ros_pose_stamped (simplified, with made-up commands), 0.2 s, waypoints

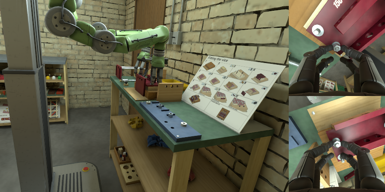R 519 -89 949, 5 16 -99, 27 95 17, 16, tips 19 -16 147, 18 17 147, -18 17 146, -18 -16 147. L 490 90 950, -19 -7 -98, -71 -68 19, 18, tips 18 17 146, 18 -17 147, -18 -16 147, -18 17 146. Base. Camera 92 -975 1153, 37 88 -29, 93 -36 8
right_pose: {position: {x: 0.5190, y: -0.0895, z: 0.9495}, orientation: {x: 0.140, y: 0.987, z: 0.082, w: 0.016}}
right_gripper: {position: 0.0162}
right_thumb: {thumb_x: 0.0188, thumb_y: -0.0156, thumb_z: 0.1466}
right_index: {index_x: 0.0184, index_y: 0.0166, index_z: 0.1468}
right_middle: {middle_x: -0.0184, middle_y: 0.0170, middle_z: 0.1464}
right_ring: {ring_x: -0.0184, ring_y: -0.0163, ring_z: 0.1466}
left_pose: {position: {x: 0.4899, y: 0.0903, z: 0.9502}, orientation: {x: 0.914, y: -0.393, z: -0.075, w: 0.070}}
left_gripper: {position: 0.0181}
left_thumb: {thumb_x: 0.0184, thumb_y: 0.0170, thumb_z: 0.1463}
left_index: {index_x: 0.0184, index_y: -0.0171, index_z: 0.1465}
left_middle: {middle_x: -0.0184, middle_y: -0.0162, middle_z: 0.1467}
left_ring: {ring_x: -0.0184, ring_y: 0.0167, ring_z: 0.1465}
base: {forward: 0.0000, left: 0.0000, turn_left: 0.000}

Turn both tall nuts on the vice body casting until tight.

right_pose: {position: {x: 0.5189, y: -0.0909, z: 0.9491}, orientation: {x: 0.165, y: 0.983, z: 0.082, w: 0.012}}
right_gripper: {position: 0.0093}
right_thumb: {thumb_x: 0.0188, thumb_y: -0.0127, thumb_z: 0.1465}
right_index: {index_x: 0.0184, index_y: 0.0132, index_z: 0.1467}
right_middle: {middle_x: -0.0184, middle_y: 0.0131, middle_z: 0.1464}
right_ring: {ring_x: -0.0184, ring_y: -0.0114, ring_z: 0.1466}
left_pose: {position: {x: 0.4912, y: 0.0908, z: 0.9505}, orientation: {x: 0.904, y: -0.415, z: -0.075, w: 0.067}}
left_gripper: {position: 0.0006}
left_thumb: {thumb_x: 0.0184, thumb_y: 0.0131, thumb_z: 0.1463}
left_index: {index_x: 0.0184, index_y: -0.0144, index_z: 0.1464}
left_middle: {middle_x: -0.0184, middle_y: -0.0118, middle_z: 0.1467}
left_ring: {ring_x: -0.0184, ring_y: 0.0118, ring_z: 0.1464}
base: {forward: -0.0002, left: -0.0002, turn_left: 0.000}
